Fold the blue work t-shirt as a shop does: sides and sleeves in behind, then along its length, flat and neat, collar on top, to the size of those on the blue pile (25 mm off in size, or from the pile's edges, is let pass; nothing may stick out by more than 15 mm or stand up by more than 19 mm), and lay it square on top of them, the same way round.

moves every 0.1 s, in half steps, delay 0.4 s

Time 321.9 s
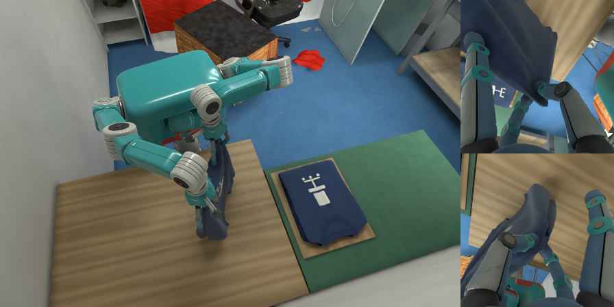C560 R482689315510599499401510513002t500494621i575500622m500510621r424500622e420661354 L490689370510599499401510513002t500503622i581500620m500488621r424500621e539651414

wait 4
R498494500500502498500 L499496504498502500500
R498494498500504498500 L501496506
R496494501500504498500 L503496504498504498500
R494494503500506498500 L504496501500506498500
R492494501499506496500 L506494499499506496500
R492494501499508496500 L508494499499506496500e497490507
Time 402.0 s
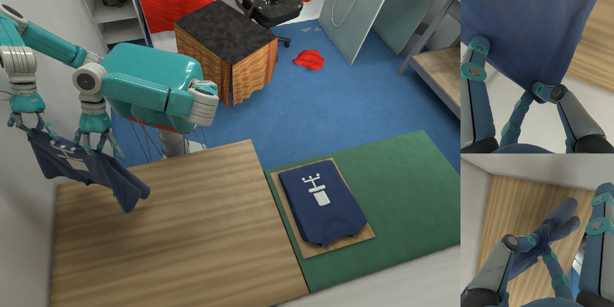C560 R354663359486585449524553581000t500495623i585500618m500508623r417500619e318629448 L407663344485585449524553581000t500500622i575500622m500487623r417500619e478647374

B524539549
B523541546
B521543542
B518545536
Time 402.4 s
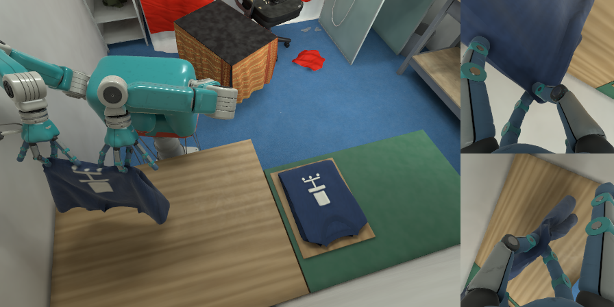C560 R375663335498585447504553585000t500495622i585500618m500508623r417500619e319629412 L430663333498585447504553585000t500500622i575500622m500487623r417500619e493647378

B516547531
B514548526
B512550521
B510551514
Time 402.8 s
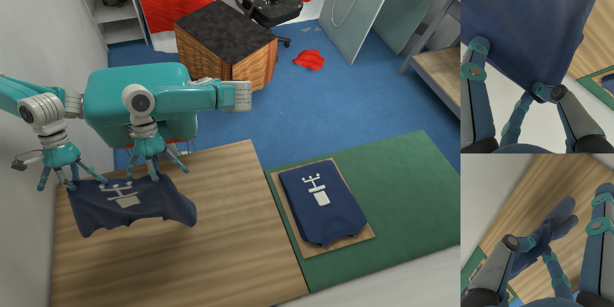C560 R397663318509585448487553584000t500495622i585500618m500508623r417500619e328629382 L452663327508585448487553584000t500500622i575500622m500487623r417500619e505647385

B508553508
B505554502
B504555496
B503556492
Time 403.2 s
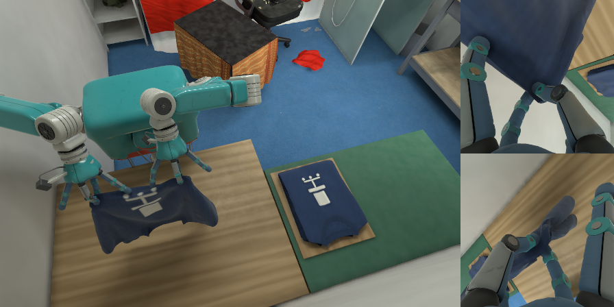C560 R415663309516585449475553581000t500495622i585500618m500508623r417500619e337629361 L467663325515585449475553581000t500500622i575500622m500487623r417500619e512647390

L498496502
R496496503
hold
R505498503 L505496503
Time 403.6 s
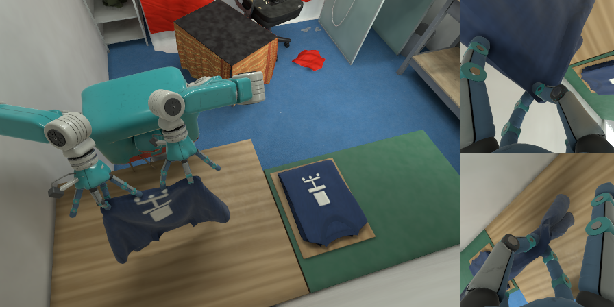C560 R421663306518585450471553580000t500495622i585500618m500508623r417500619e342629353 L472663325518585450472553580000t500500622i575500622m500487623r417500619e514647393

hold
hold
hold
R495494507
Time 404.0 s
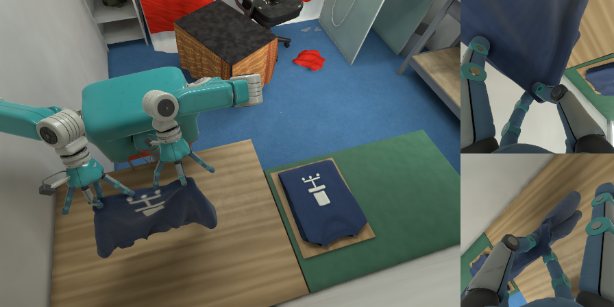C560 R418663308517585450473553580000t500495622i585500618m500508623r417500619e339629357 L470663325517585450473553580000t500500622i575500622m500487623r417500619e513647390

hold
hold
B500500499
R498498500 L498498500
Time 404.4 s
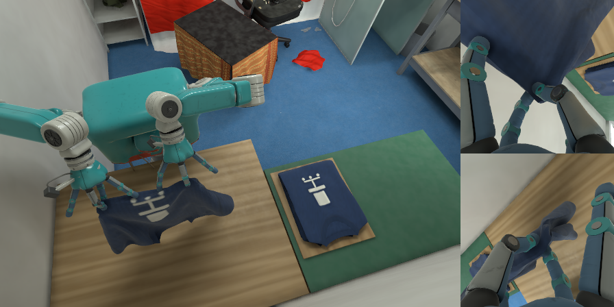C560 R417663307516585449474553581000t500495622i585500618m500508623r417500619e340629357 L469663323516585450475553581000t500500622i575500622m500487623r417500619e514647390

R491496509 L493494505
R488494502500504500500 L488498498500504500500
hold
R500496502500500500500 L501496504500500500500
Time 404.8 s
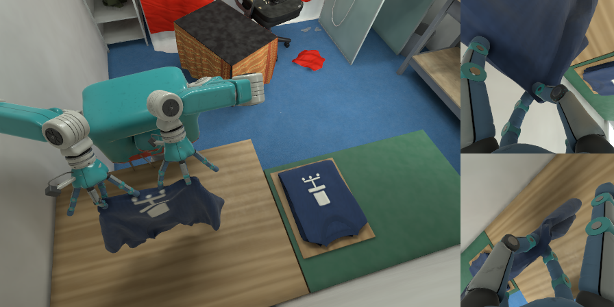C560 R419663307517585450472553580000t500495622i585500618m500508623r417500619e340629356 L471663325517585450472553580000t500500622i575500622m500487623r417500619e514647392

R505496507 L505494509
R507496503500498500500 L505496507500498500500
R506498499500498500500 L504498501500498500500
L502498502
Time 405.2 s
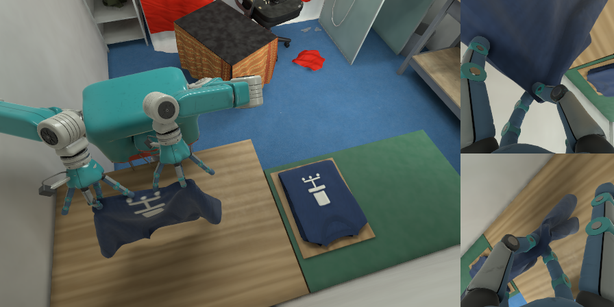C560 R415663307515585450475553581000t500495622i585500618m500508623r417500619e339629357 L468663323515585450476553581000t500500622i575500622m500487623r417500619e513647390

hold
R499496504
hold
hold
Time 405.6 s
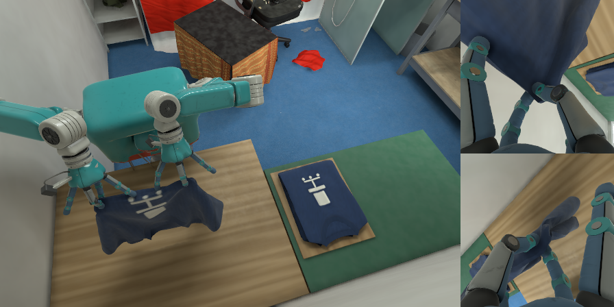C560 R417663307516585450475553581000t500495622i585500618m500508623r417500619e340629357 L469663323516585450475553581000t500500622i575500622m500487623r417500619e514647390

hold
hold
hold
hold
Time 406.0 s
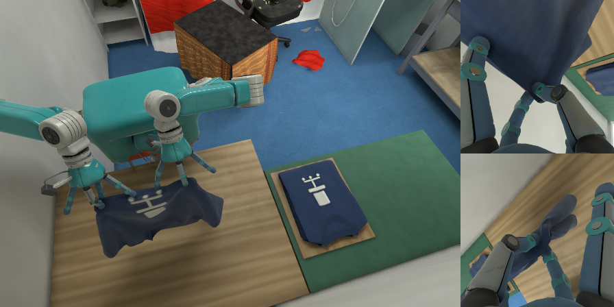C560 R417663307516585450475553581000t500495622i585500618m500508623r417500619e340629357 L469663324516585450475553581000t500500622i575500622m500487623r417500619e514647390

hold
hold
hold
hold
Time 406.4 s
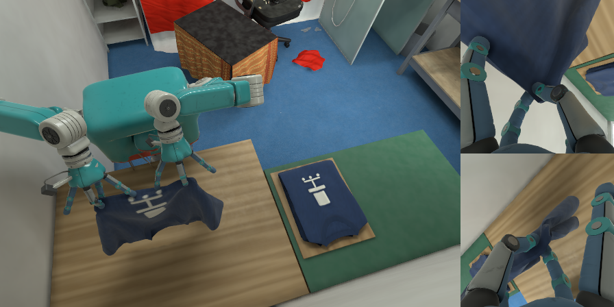C560 R417663307516585450475553581000t500495622i585500618m500508623r417500619e340629357 L469663324516585449475553581000t500500622i575500622m500487623r417500619e514647390

hold
hold
hold
hold
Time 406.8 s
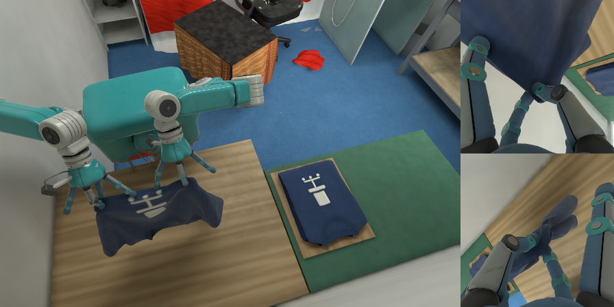C560 R417663307516585450475553581000t500495622i585500618m500508623r417500619e340629357 L469663324516585449475553581000t500500622i575500622m500487623r417500619e514647390

hold
hold
hold
hold
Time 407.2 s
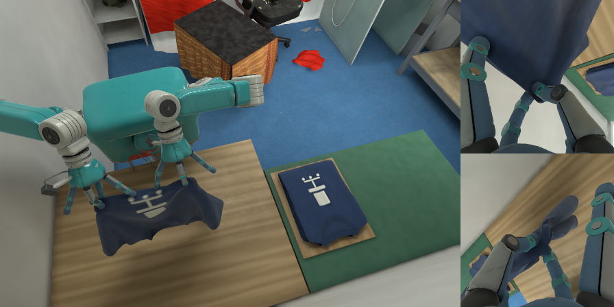C560 R417663307516585450475553581000t500495622i585500618m500508623r417500619e340629357 L469663324516585450475553581000t500500622i575500622m500487623r417500619e514647390

hold
hold
hold
hold
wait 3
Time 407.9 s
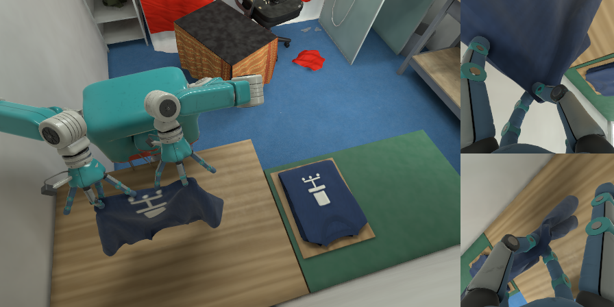C560 R417663307516585450475553581000t500495622i585500618m500508623r417500619e340629357 L469663324516585450475553581000t500500622i575500622m500487623r417500619e514647390

hold
hold
hold
B496500500
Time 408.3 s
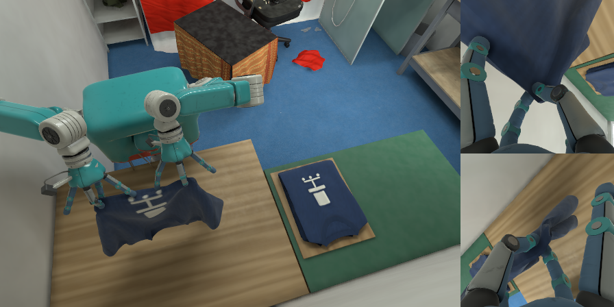C560 R417663307516585450475553581000t500495622i585500618m500508623r417500619e340629357 L469663324516585450475553581000t500500622i575500622m500487623r417500619e514647390

B484500500
B472500499
B469500500
B478500500
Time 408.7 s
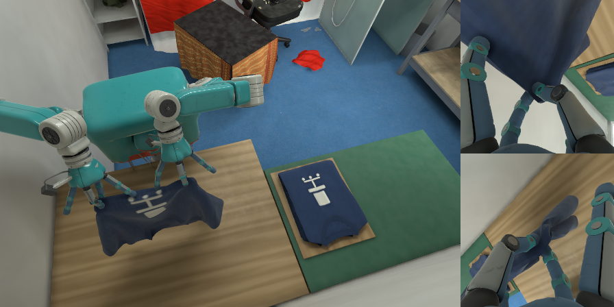C560 R417663307516585450475553581000t500495622i585500618m500508623r417500619e340629357 L469663324516585450475553581000t500500622i575500622m500487623r417500619e514647390

hold
hold
hold
hold
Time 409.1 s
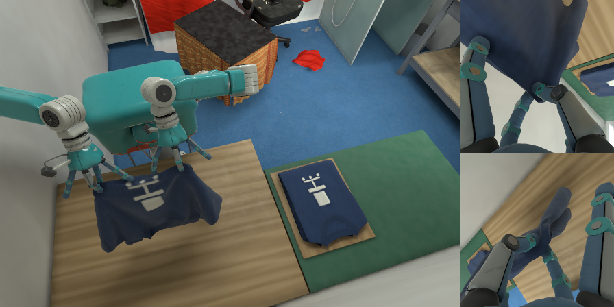C560 R413662320516585449475553581000t500495622i585500618m500508623r417500619e336629367 L465662336516584449475554581000t500500622i575500622m500487623r417500619e511646399

hold
hold
hold
hold
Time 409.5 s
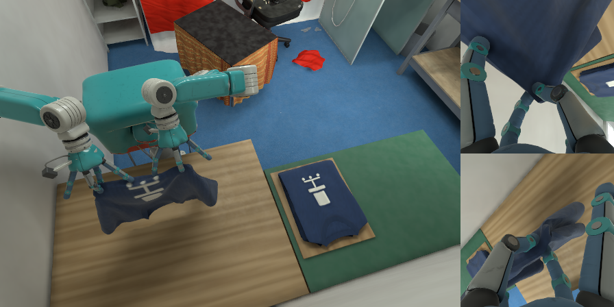C560 R413663319516585450475553581000t500495622i585500618m500508623r417500619e336629369 L465663335516585450475553581000t500500622i575500622m500487623r417500619e510647401

hold
hold
hold
hold
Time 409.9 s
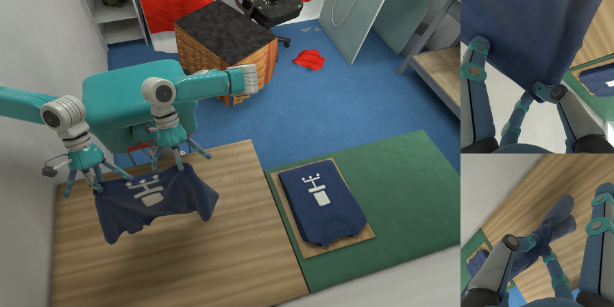C560 R413663319516585450475553581000t500495622i585500618m500508623r417500619e336629369 L465663335516585450475553581000t500500622i575500622m500487623r417500619e510647401

hold
hold
hold
hold
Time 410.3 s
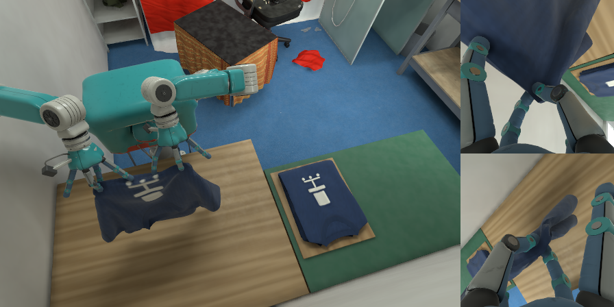C560 R413663319516585450475553581000t500495622i585500618m500508623r417500619e336629369 L465663335516585450475553581000t500500622i575500622m500487623r417500619e510647401

hold
hold
hold
hold
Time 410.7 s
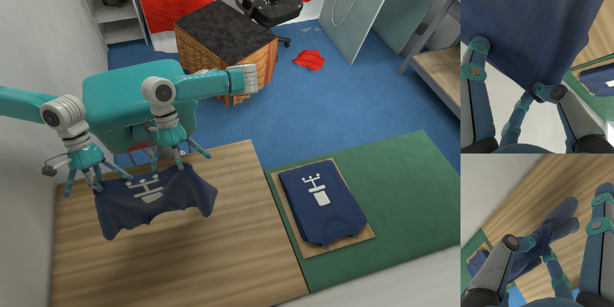C560 R413663319516585450475553581000t500495622i585500618m500508623r417500619e336629369 L465663335516585449475553581000t500500622i575500622m500487623r417500619e510647401

hold
hold
hold
hold
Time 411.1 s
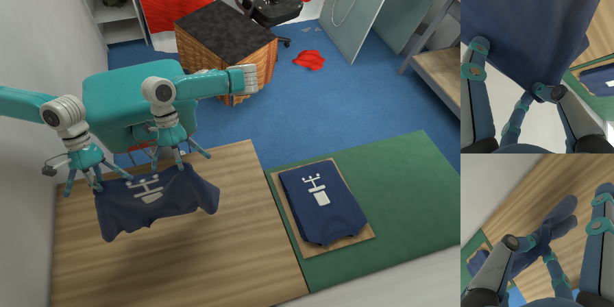C560 R413663319516585450475553581000t500495622i585500618m500508623r417500619e336629369 L465663335516585449475553581000t500500622i575500622m500487623r417500619e510647401

hold
hold
hold
hold
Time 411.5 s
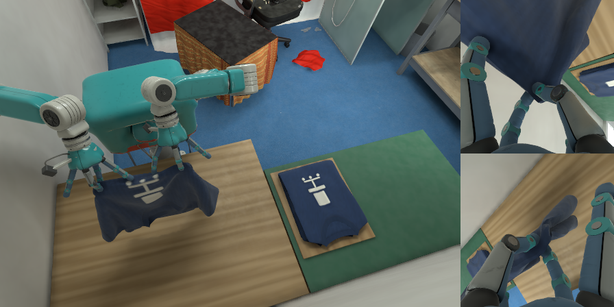C560 R413663319516585450475553581000t500495622i585500618m500508623r417500619e336629369 L465663335516585449475553581000t500500622i575500622m500487623r417500619e510647401

hold
hold
hold
hold
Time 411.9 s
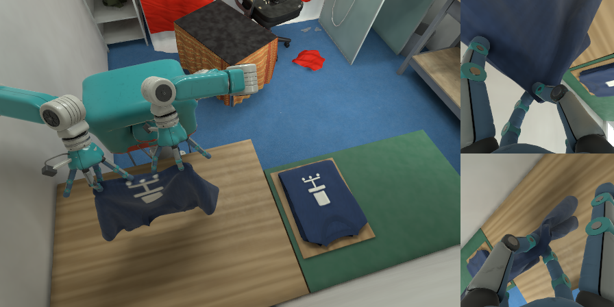C560 R413663319516585450475553581000t500495622i585500618m500508623r417500619e336629369 L465663335516585449475553581000t500500622i575500622m500487623r417500619e510647401

hold
hold
hold
hold
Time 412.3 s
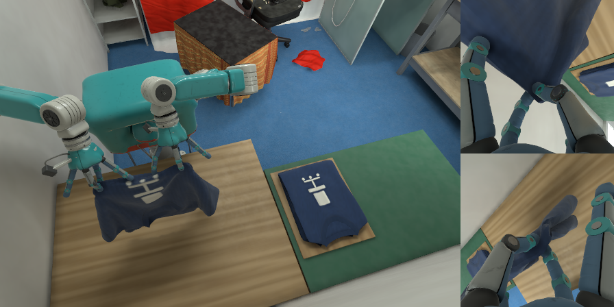C560 R413663319516585450475553581000t500495622i585500618m500508623r417500619e336629369 L465663335516585449475553581000t500500622i575500622m500487623r417500619e510647401

hold
hold
hold
hold
hold
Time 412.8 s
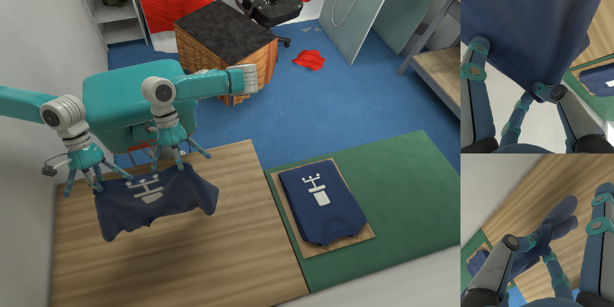C560 R413663319516585450475553581000t500495622i585500618m500508623r417500619e336629369 L465663335516585449475553581000t500500622i575500622m500487623r417500619e510647401

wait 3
R497498505 L497498505
R495500507 L495500505
R489502510 L489502510502500500500
R486504512502500502500 L486504512
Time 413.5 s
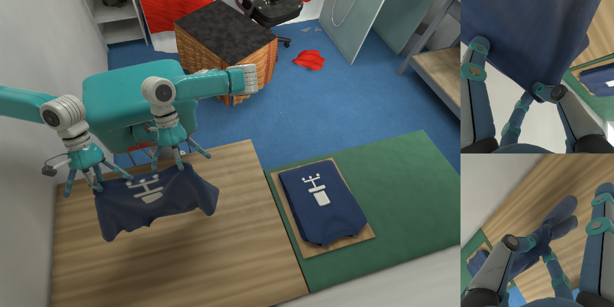C560 R413663319516585450475553581000t500495622i585500618m500508623r417500619e336629369 L465663335516585449475553581000t500500622i575500622m500487623r417500619e510647401

R480506517504500501500 L480506517502500502500
R475508520504500501500e473506496 L475508520502500502500
R469512525504500501500e466512491 L469512523504500501500
R466516527504502501500e463512495 L464514528506500501500
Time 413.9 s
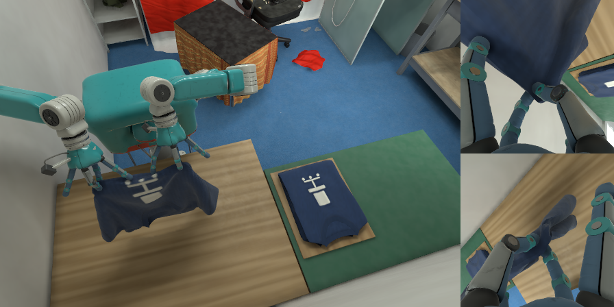C560 R411664320516585450475553581000t500495622i585500618m500508623r417500619e334629369 L464664336516585450475552581000t500500622i575500622m500487623r417500619e510647401

R460518532506502501500e459512498 L460516530506500501500
R457518537506500501500e454518493 L458518533504500501500
R455518537507500503500e453518495 L455520535507502503500
R455520535507500503500 L455520535507502503500
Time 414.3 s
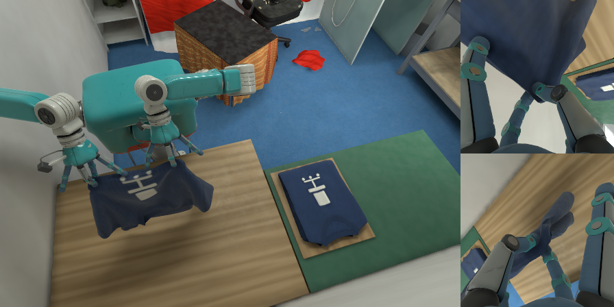C560 R404667325514587453475549583000t500495622i585500618m500508623r417500619e327631368 L457667341515587453474549583000t500500622i575500622m500487623r417500619e507646400

R455520535507500503500 L457520535506500501500
R455520537506502501500e455524497 L455520535506500501500
R455520537508502501500e457526496 L455520535507500503500
R455520535509500503500 L454520533507500503500
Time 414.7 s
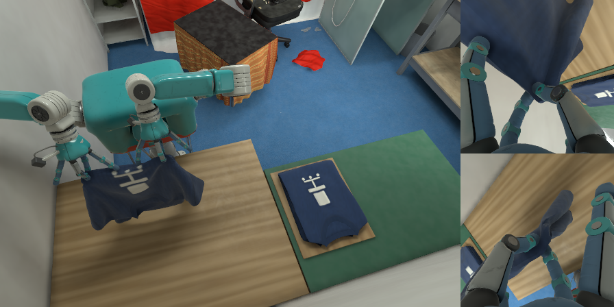C560 R396671332513589456474546585000t500495622i585500618m500508623r417500619e319634367 L448672348513589456474545585000t500500622i575500622m500487623r417500619e505645399

R498498500500500500500 L501494496500500498500
hold
L511492492498500500500
hold
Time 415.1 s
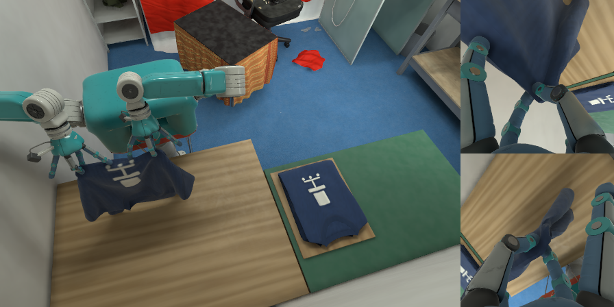C560 R389675338512590459475543587000t500495622i585500618m500508623r417500619e310638368 L439677355512591460474541587000t500500622i575500622m500487623r417500619e500644397

hold
hold
hold
hold
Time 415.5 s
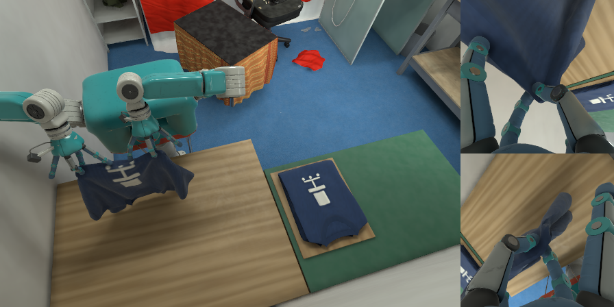C560 R388676338512591459474542587000t500495622i585500618m500508623r417500619e310638368 L440676353512591460474542587000t500500622i575500622m500487623r417500619e500644397

hold
hold
hold
hold
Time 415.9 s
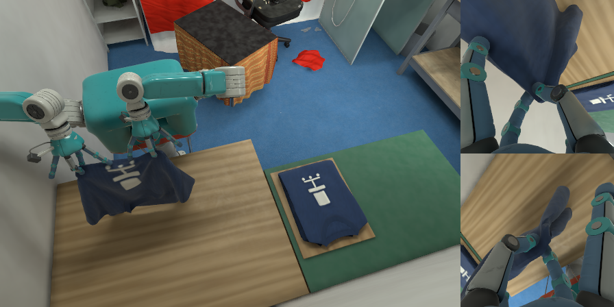C560 R388676338512591459474542587000t500495622i585500618m500508623r417500619e310638368 L440676353512591460474542587000t500500622i575500622m500487623r417500619e500645397

hold
hold
hold
hold
